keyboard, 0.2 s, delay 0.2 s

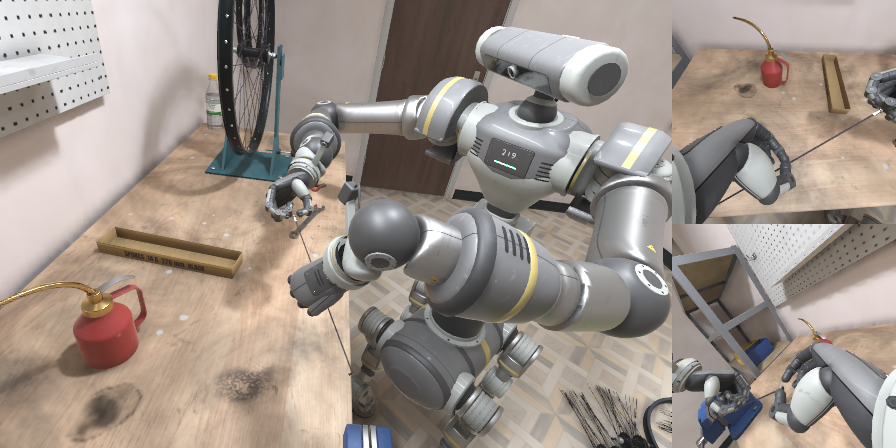R -28 327 511, 37 30 -88, -92 -1 -39, 5, tips 15 27 91, 15 52 92, 5 37 62, -8 33 55, -18 33 50. L 23 368 398, 20 74 64, 86 -45 25, 0, tips 14 -33 91, 16 -43 92, 6 -37 57, -8 -34 51, -18 -34 47. Camera 1413, 7 54 84, 99 -13 0

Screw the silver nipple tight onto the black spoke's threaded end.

R> f1 x5 thumb 0 2 0 index 0 -3 0
